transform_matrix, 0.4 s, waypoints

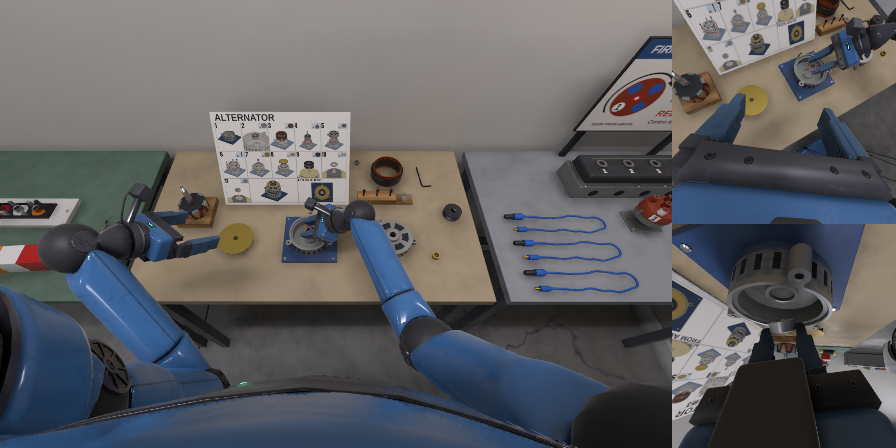R 561 126 82, 22 65 -72, -97 9 -22, 31. L 416 333 287, 60 -37 -71, -53 -85 -1, 94. Base. Camera 99 5 848, 53 4 -84, 8 -100 0
right matrix: 0.078 -0.972 0.221 0.561 -0.751 0.088 0.654 0.126 -0.655 -0.218 -0.723 0.082; gripper: 0.031
left matrix: 0.596 -0.532 0.602 0.416 -0.379 -0.847 -0.373 0.333 0.708 -0.006 -0.706 0.287; gripper: 0.094
base: 0.000 0.000 0.000

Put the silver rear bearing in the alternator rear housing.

right matrix: -0.104 -0.947 0.304 0.564 -0.578 0.307 0.757 0.123 -0.810 -0.097 -0.579 0.082; gripper: 0.000
